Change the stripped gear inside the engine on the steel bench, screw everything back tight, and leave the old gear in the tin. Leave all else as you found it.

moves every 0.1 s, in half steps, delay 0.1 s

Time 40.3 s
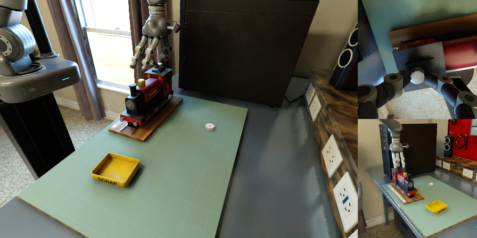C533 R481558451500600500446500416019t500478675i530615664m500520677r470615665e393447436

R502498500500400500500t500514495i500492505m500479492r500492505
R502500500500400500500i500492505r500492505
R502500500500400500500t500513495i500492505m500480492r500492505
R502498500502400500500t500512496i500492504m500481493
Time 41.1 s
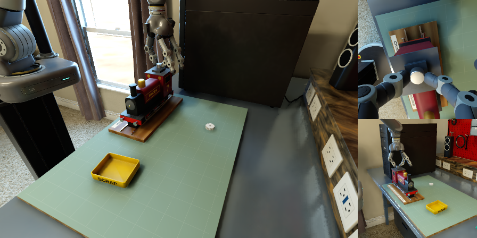C533 R481558451500600500583500445020t500477676i530597675m500520678r470600675e394447430

R500500502500400500500t500511496
R500500504500400500500i500499500m500484494
R500500504500400502500
R500500502500400502500
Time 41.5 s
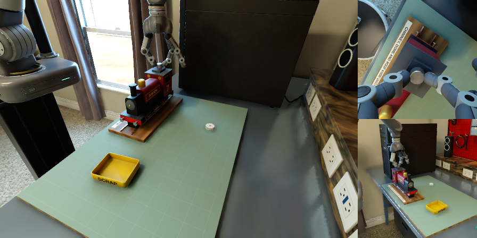C533 R482558451501600499596500528020t500477676i530595676m500520678r470600675e395448426

R500500504500400500500
R498500504500400500500e506504476
R498500502500400502500
R498500502500400502500
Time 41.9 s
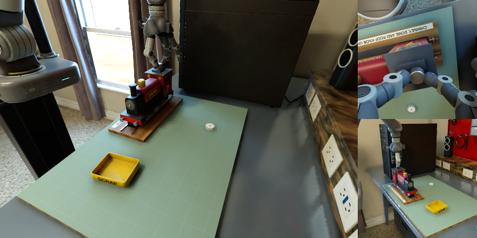C533 R482558451501600500557500582020t500477676i530594676m500520678r470600675e396448422

R498500502500400500500
R498500502500400500500
R498502500500400500500
R498502500500400502500
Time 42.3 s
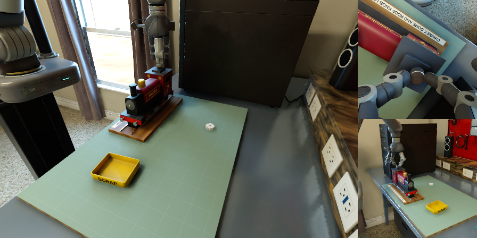C533 R482558451501600500483500598020t500477676i530594676m500520678r470600675e397449418

R498500500500400502500
R498500500500400500500
R498500500500420500500
R498498500500460500500
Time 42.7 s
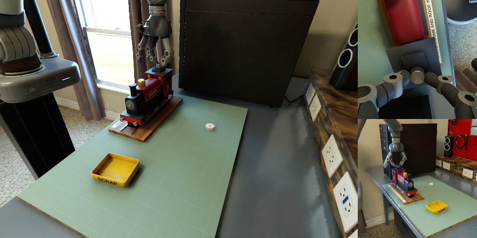C533 R482558451500600500418500558020t500477676i530594676m500520678r470600675e398451413

R500496500500490500500
R500494500
hold
R500498498
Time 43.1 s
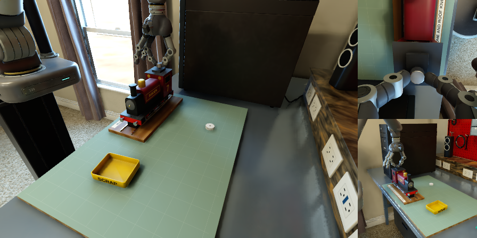C533 R481557451500600500409500542020t500477676i530594676m500520678r470600675e398451412

hold
hold
hold
R500488500
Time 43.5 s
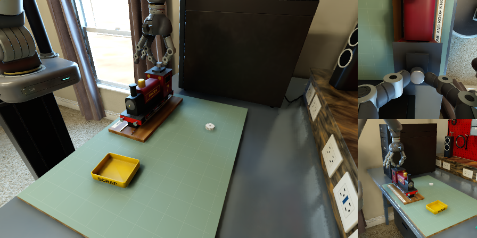C533 R481557451500600500409500542020t500477676i530594676m500520678r470600675e398451412

R500476500500504500500
R506470500500524500500
R514470500500550500500
R524480500500576500500
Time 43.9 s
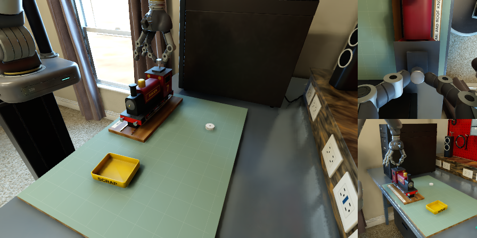C533 R482553451500600500413500550020t500477676i530594676m500520678r470600675e397450413

R528494500500594500500
R530504500500600500500
R530508500500600500500
R530508500500600500500
